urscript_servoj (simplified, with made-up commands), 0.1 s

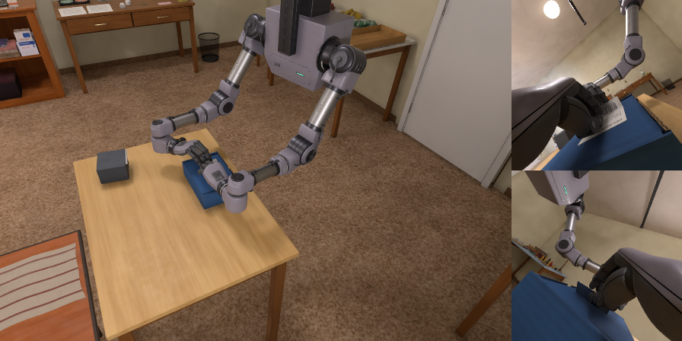R joints 27 6 65 101 -111 -86, 451 -64 856, -27 80 -54, -18 51 84, 6, tips 14 34 125, 21 54 125, 5 56 125, -11 50 121, -29 51 110. L joints 24 -3 72 85 -99 -82, 473 -11 838, -15 -75 -64, 7 64 -77, 0, tips 17 -47 120, 22 -61 125, 5 -62 125, -12 -62 122, -31 -63 109. Torso joints 422. Base. Camera 1048 848 1702, -53 -56 -64, -74 67 2
right: servoj([0.4728, 0.1031, 1.1374, 1.7601, -1.9382, -1.4998])
right: rq_move(240)
right: set_thumb([0.014, 0.034, 0.125])
right: set_index([0.021, 0.054, 0.125])
right: set_middle([0.005, 0.056, 0.125])
right: set_ring([-0.011, 0.050, 0.121])
right: set_little([-0.029, 0.051, 0.110])
left: servoj([0.4163, -0.0558, 1.2590, 1.4853, -1.7232, -1.4289])
left: rq_move(255)
left: set_thumb([0.017, -0.047, 0.120])
left: set_index([0.022, -0.061, 0.125])
left: set_middle([0.005, -0.062, 0.125])
left: set_ring([-0.012, -0.062, 0.122])
left: set_little([-0.031, -0.063, 0.109])
set_torso([0.422])
set_base([0.000, 0.000, 0.0000])

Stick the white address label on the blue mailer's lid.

right: servoj([0.4398, 0.1245, 1.2328, 1.7367, -1.9289, -1.4550])
right: rq_move(217)
right: set_thumb([0.015, 0.031, 0.124])
right: set_index([0.022, 0.062, 0.126])
right: set_middle([0.005, 0.061, 0.125])
right: set_ring([-0.012, 0.057, 0.121])
right: set_little([-0.030, 0.058, 0.110])
left: servoj([0.4094, -0.0564, 1.2546, 1.4828, -1.7215, -1.4360])
left: rq_move(184)
left: set_thumb([0.013, -0.019, 0.126])
set_base([0.000, 0.000, -0.0002])
